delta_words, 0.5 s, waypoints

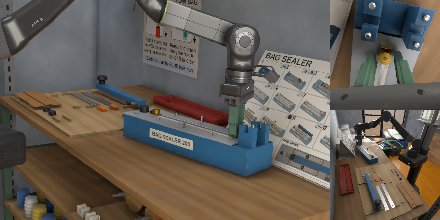R 193 363 1321, 0 100 0, -46 0 -89, 27. Base. Camera 461, 1 24 97, 100 -4 0

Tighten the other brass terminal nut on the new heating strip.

R left 1 away 1 cw 24 close 27 B500500500
